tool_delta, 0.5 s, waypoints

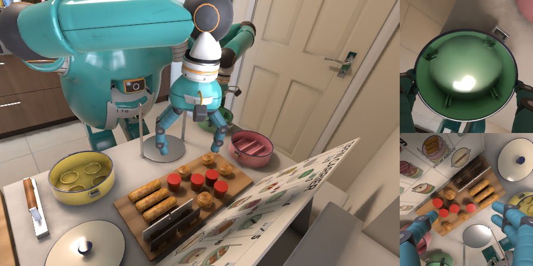R 10 268 335, -2 100 -1, -99 -2 -13, 88, tips 0 -56 146, 12 49 147, -12 49 147. L 118 435 766, 0 100 -1, -30 -1 -95, 126, tips 0 81 141, 12 -81 142, -12 -81 142. Camera 1283, 7 57 82, 99 -12 0

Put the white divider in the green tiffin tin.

R513506548498498544464t500516500i500478500m500478500 L500499499500500500500t500464509i500527508m500526508
